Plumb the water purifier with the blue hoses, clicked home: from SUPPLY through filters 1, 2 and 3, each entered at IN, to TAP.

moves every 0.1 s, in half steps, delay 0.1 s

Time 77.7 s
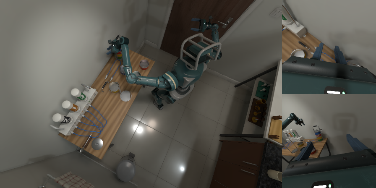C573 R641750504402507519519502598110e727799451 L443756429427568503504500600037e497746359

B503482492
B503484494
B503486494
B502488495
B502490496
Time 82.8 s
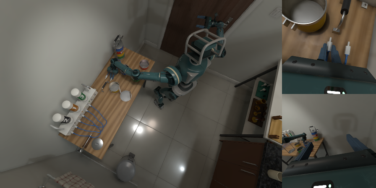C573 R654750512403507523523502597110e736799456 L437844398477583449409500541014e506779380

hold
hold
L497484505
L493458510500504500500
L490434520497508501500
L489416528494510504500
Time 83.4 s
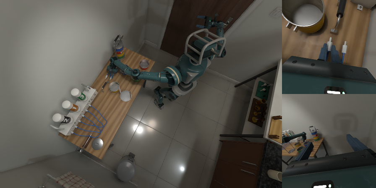C573 R654750512403507523523502597110e736799456 L436835400475582449410500543014e505776380

L488408534492514503500
L488404534492514503500
L490404531494514504500
L490402531493516505500
L493404528493516505500
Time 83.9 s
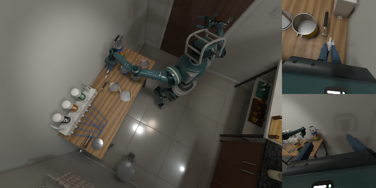C573 R654750512403507523523502597110e736799456 L432810409465578448417500555014e504765384

L496402527493516505500
L497400525493516505500
L498400523494516504500
L501402521493516505500
L502402519493516505500
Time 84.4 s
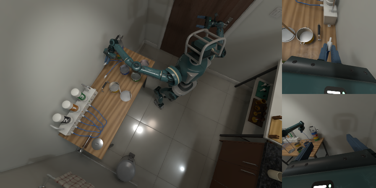C573 R654750512403507523523502597110e736799456 L432782416453572449426500567014e505753387

L503402517495514506500
L504400515495514506500
L506400514495516506500
L510400512495516506500e511450501
L511398510495516506500e516442499
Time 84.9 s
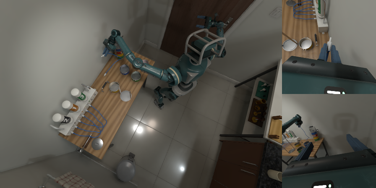C573 R654750512403507523523502597110e736799456 L433755420442567453437500577014e508741388

L512400508495516506500e518444500
L515400505495516506500
L519402502497514507500
L520400501497514507500
L521402497497516507500
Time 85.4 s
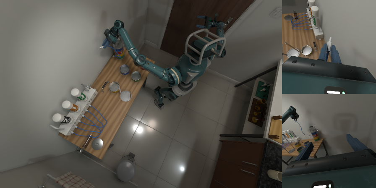C573 R654750512403507523523502597110e736799456 L438728421432561459448500586014e513728388

L525402494497516507500
L528404489497514507500e524452483
L531412486497514507500e521454479
L532422484497512507500
L526440484497510505500
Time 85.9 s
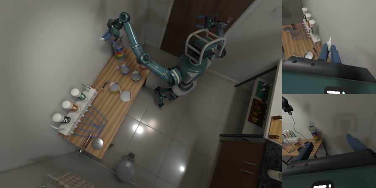C573 R654750512403507523523502597110e736799456 L446703418423554467460500592014e518716383

L520458487498508504500
L512476490
L506490496
hold
hold
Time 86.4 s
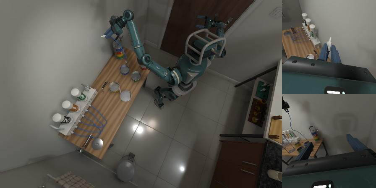C573 R654750512403507523523502597110e736799456 L449697416421553469464500593014e519714380

hold
hold
hold
hold
hold
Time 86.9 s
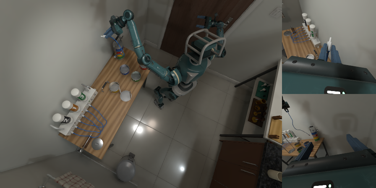C573 R654750512403507523523502597110e736799456 L449697416421553469464500593014e519714380

hold
hold
hold
hold
hold
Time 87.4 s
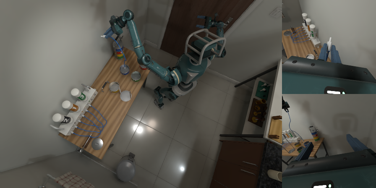C573 R654750512403507523523502597110e736799456 L449697416421553469464500593014e519714380

hold
hold
hold
hold
hold
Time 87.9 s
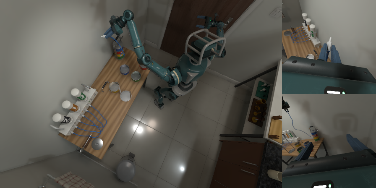C573 R654750512403507523523502597110e736799456 L449697416421553469464500593014e519714380

hold
hold
hold
hold
hold
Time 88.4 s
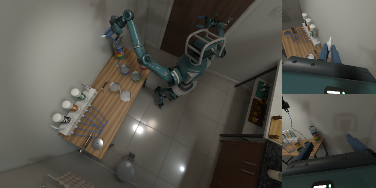C573 R654750512403507523523502597110e736799456 L449697416421553469464500593014e519714380

hold
hold
hold
hold
hold
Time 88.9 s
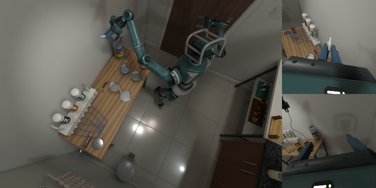C573 R654750512403507523523502597110e736799456 L449697416421553469464500593014e519714380

hold
hold
hold
hold
hold
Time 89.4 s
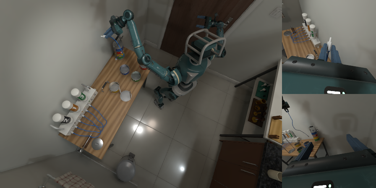C573 R654750512403507523523502597110e736799456 L449697416421553469464500593014e519714380

hold
hold
hold
hold
hold
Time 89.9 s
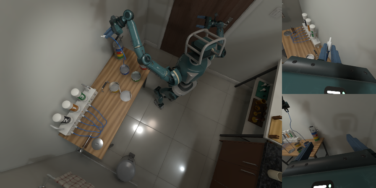C573 R654750512403507523523502597110e736799456 L449697416421553469464500593014e519714380

hold
hold
hold
hold
hold
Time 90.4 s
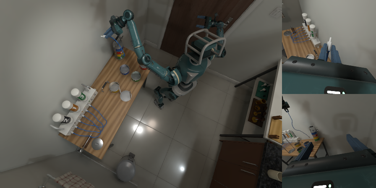C573 R654750512403507523523502597110e736799456 L449697416421553469464500593014e519714380

hold
hold
hold
hold
hold
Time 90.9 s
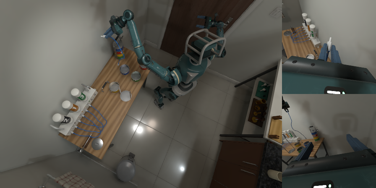C573 R654750512403507523523502597110e736799456 L449697416421553469464500593014e519714380

hold
hold
hold
hold
hold
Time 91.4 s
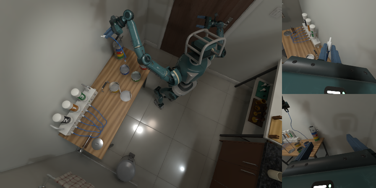C573 R654750512403507523523502597110e736799456 L449697416421553469464500593014e519714380

hold
hold
hold
hold
hold
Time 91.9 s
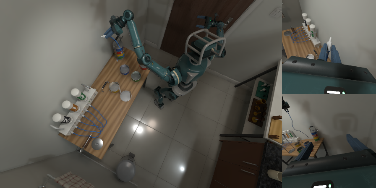C573 R654750512403507523523502597110e736799456 L449697416421553469464500593014e519714380

hold
hold
hold
hold
hold
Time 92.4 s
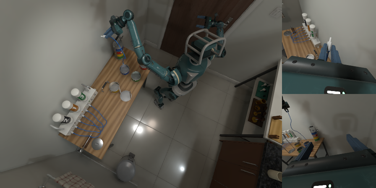C573 R654750512403507523523502597110e736799456 L449697416421553469464500593014e519714380

hold
hold
hold
hold
hold
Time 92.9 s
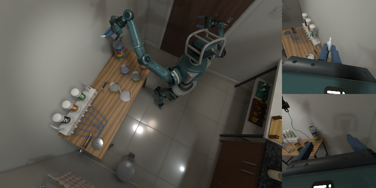C573 R654750512403507523523502597110e736799456 L449697416421553469464500593014e519714380

hold
hold
hold
hold
hold
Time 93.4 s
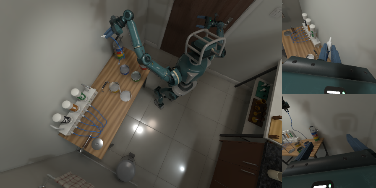C573 R654750512403507523523502597110e736799456 L449697416421553469464500593014e519714380

hold
hold
hold
hold
hold
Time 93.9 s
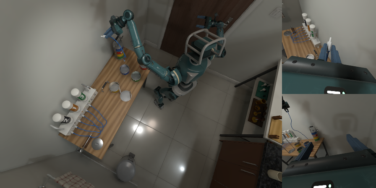C573 R654750512403507523523502597110e736799456 L449697416421553469464500593014e519714380

hold
hold
hold
hold
hold
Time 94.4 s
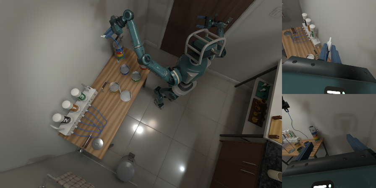C573 R654750512403507523523502597110e736799456 L449697416421553469464500593014e519714380

hold
hold
hold
hold
hold
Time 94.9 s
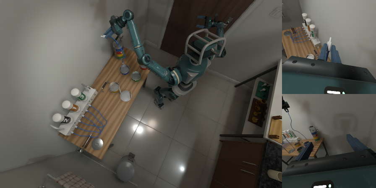C573 R654750512403507523523502597110e736799456 L449697416421553469464500593014e519714380

hold
hold
hold
hold
hold
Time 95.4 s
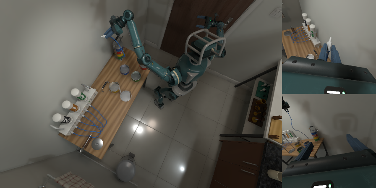C573 R654750512403507523523502597110e736799456 L449697416421553469464500593014e519714380

hold
hold
hold
hold
hold
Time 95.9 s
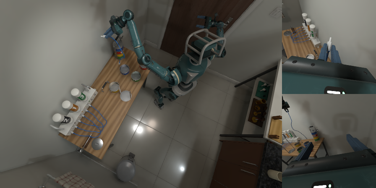C573 R654750512403507523523502597110e736799456 L449697416421553469464500593014e519714380

hold
hold
hold
hold
hold
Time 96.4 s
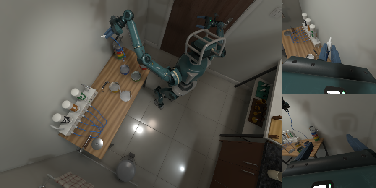C573 R654750512403507523523502597110e736799456 L449697416421553469464500593014e519714380

hold
hold
hold
hold
hold
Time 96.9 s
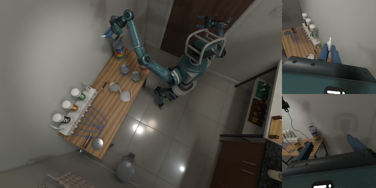C573 R654750512403507523523502597110e736799456 L449697416421553469464500593014e519714380

hold
hold
hold
hold
hold
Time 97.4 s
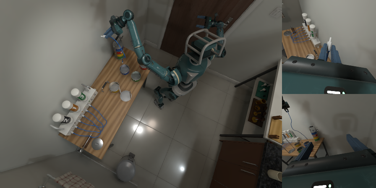C573 R654750512403507523523502597110e736799456 L449697416421553469464500593014e519714380

hold
hold
hold
hold
hold
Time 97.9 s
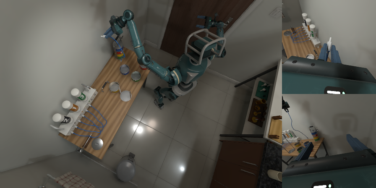C573 R654750512403507523523502597110e736799456 L449697416421553469464500593014e519714380

hold
hold
hold
hold
hold
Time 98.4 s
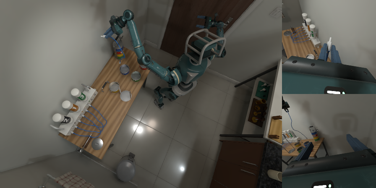C573 R654750512403507523523502597110e736799456 L449697416421553469464500593014e519714380

hold
hold
hold
hold
hold
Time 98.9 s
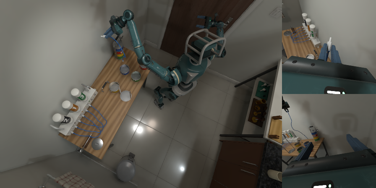C573 R654750512403507523523502597110e736799456 L449697416421553469464500593014e519714380

hold
hold
hold
hold
hold
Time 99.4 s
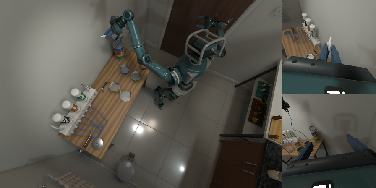C573 R654750512403507523523502597110e736799456 L449697416421553469464500593014e519714380

hold
hold
hold
hold
hold
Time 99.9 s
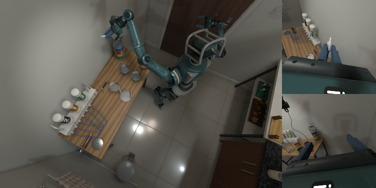C573 R654750512403507523523502597110e736799456 L449697416421553469464500593014e519714380

hold
hold
hold
hold
hold
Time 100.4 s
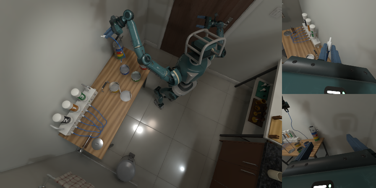C573 R654750512403507523523502597110e736799456 L449697416421553469464500593014e519714380

hold
hold
hold
B500501500
B498503501
B496507503
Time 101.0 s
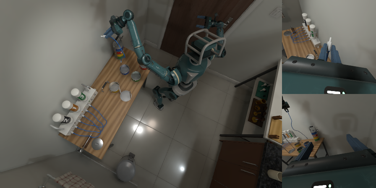C573 R653750512403507523523502597110e736799455 L448697416421553469463500593014e519714380

B494512506
B492516507
B491519508
B489522510
B487525512
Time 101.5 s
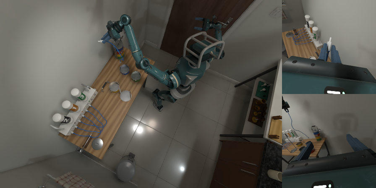C573 R645750504402507520520502598110e730799450 L443697402422553467461500592014e515714368

L499500497 B485529513
B484532514
B484533514
B483535515
B482536516
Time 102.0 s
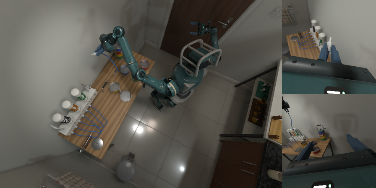C573 R630750487401507515515502599110e718799437 L434697374424553463456500590014e507714344

B481537517
B480538517
B480538517
B481537517
B482537517
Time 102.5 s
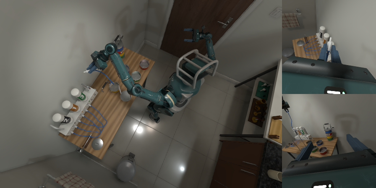C573 R614749465401507508508501600110e704799422 L425697340426553458450500587014e501714315

B482537516
B482535515
B483533515
B484530514
B486528512
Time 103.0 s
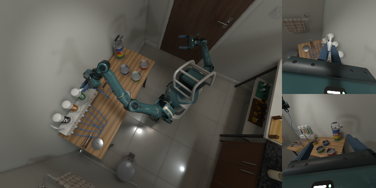C573 R600749445400507502502501600110e693799407 L419697309429553454445500584014e496714289

B487525511
B489522510
B491519509
B493516507
B494512505
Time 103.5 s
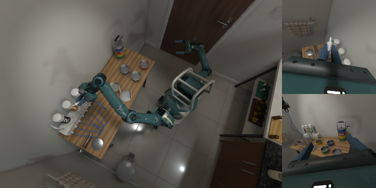C573 R592749433400507499499501600110e686799398 L416697290431553451442500582014e493714273

B496507503
B498503501
hold
hold
hold
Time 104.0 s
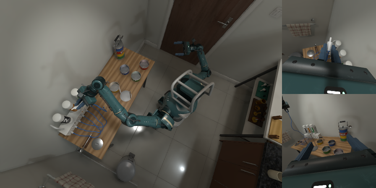C573 R591750431400507498498502600110e685799396 L416697288431553451442500581014e493714270

hold
hold
hold
hold
hold
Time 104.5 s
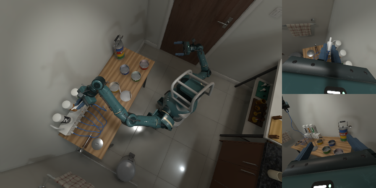C573 R591750431400507498498502600110e685799396 L416697287431553451442500581014e493714270

hold
hold
hold
hold
hold
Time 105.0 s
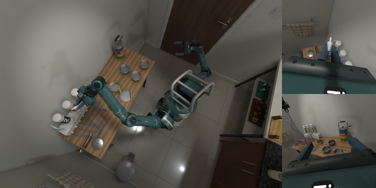C573 R591750431400507498498502600110e685799396 L416697287431553451442500581014e493714270

hold
hold
hold
hold
L502502505500502500500
L508516524502510496500
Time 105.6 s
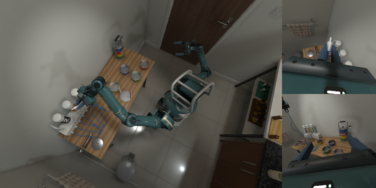C573 R591750431400507498498502600110e685799396 L416697288431553451442500582014e493714270

L513536546503518493500
L517558562506526492500
L518576564507530490500
L516590550505530489500
L512598530503528488500
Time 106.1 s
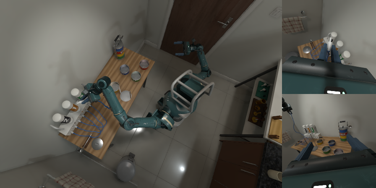C573 R591750431400507498498502600110e685799396 L420711301426559468460500592014e488722261

L504604511504526491500
L497606496504524491500
L489602486502522492500
L482600478502520492500
L475594470502518492500
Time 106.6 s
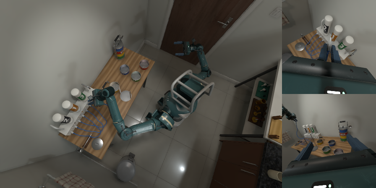C573 R591750431400507498498502600110e685799396 L420739302425565487482500598014e485739245

L466590464502518492500
L457584461501520494500e513540451
L446576460501520494500e512532461
L438572463499520493500e507526477
L434572470500522491500e503518488
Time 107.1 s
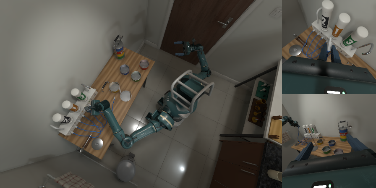C573 R591749431400507498498502600110e685799396 L408762292429571500500500600014e488749233

L438578486500524491500
L446582501499524493500
L465588523499524493500
L483592540499522493500
L500590551498518495500
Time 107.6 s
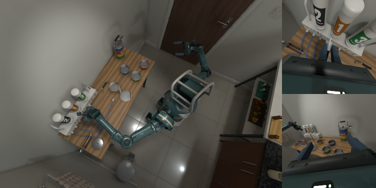C573 R591750431400507498498502600110e685799396 L395785292437576514522500598014e486754236

L510588558498516495500
L515586561498516495500
L520584561498514495500
L521582561497512496500
L522582564497512496500e488516539
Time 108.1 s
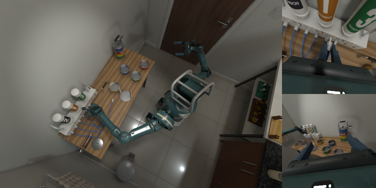C573 R591750431400507498498502600110e685799396 L398809308443579522535500593014e482759244

L521580566500512496500e486516542
L520578563500512496500e487520545
L515572561497510496500
L509560555499508497500
L500542542499506497500
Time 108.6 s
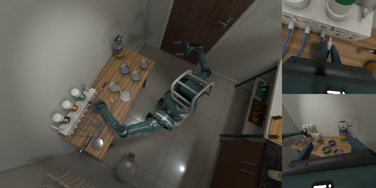C573 R591750431400507498498502600110e685799396 L403829325449582526545500589014e479765257

L493526528
L494512513
hold
hold
hold
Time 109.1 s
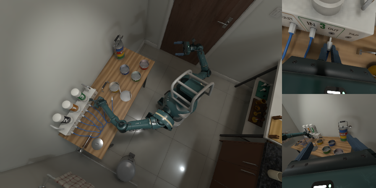C573 R591750431400507498498502600110e685799396 L402835330450582527547500588014e478767262

hold
L496500503
L491502505
L488504506
L488504506
